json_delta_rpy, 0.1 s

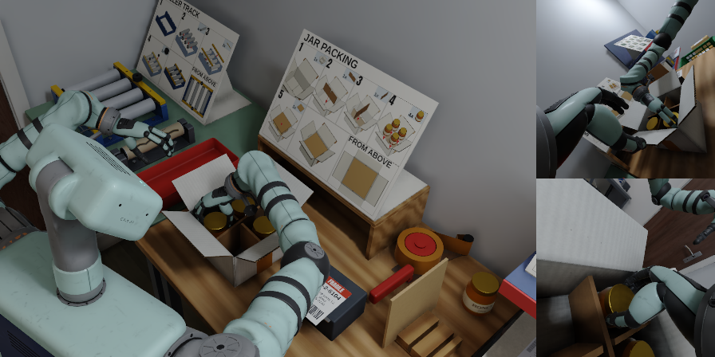R 477 129 89, -1 3 -100, -44 90 3, 49, tips 13 8 105, 19 69 105, 3 70 105. L 456 272 243, 21 -46 -86, -36 78 -50, 56, tips 13 -5 104, 18 -73 105, 4 -74 105. Base. Camera -212 -504 1084, 60 42 -68, 57 -82 0

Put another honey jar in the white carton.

{"right": {"grip": 0.43}, "left": {"grip": 0.70}}
